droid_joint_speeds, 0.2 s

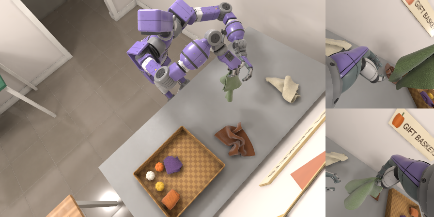R joints 142 22 -78 86 70 -97 65, 583 -42 403, 9 -1 -100, 99 -9 9, 2, tips 14 36 125, 20 54 126, 4 52 127, -13 47 122. L joints 90 59 -74 103 87 -11 63, 589 92 178, 9 -93 -35, -100 -9 -1, 26, tips 15 -27 125, 21 -67 125, 4 -68 125, -12 -68 122. Torso joints 388. Base. Camera 817 -632 1311, -40 22 -89, 76 62 -19

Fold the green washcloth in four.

[0.06, -0.13, -0.04, -0.13, -0.05, -0.17, 0.21, 1.00, 0.000, 0.000, 0.000, 0.000, 0.000, 0.000, 0.000, 0.000, 0.000, 0.000, 0.000, 0.000, -0.01, -0.06, 0.00, -0.03, -0.17, 0.00, 0.16, 0.73, 0.000, 0.000, 0.000, 0.000, 0.000, 0.000, 0.000, 0.000, 0.000, 0.000, 0.000, 0.000, -0.001, 0.000, 0.000, 0.00]
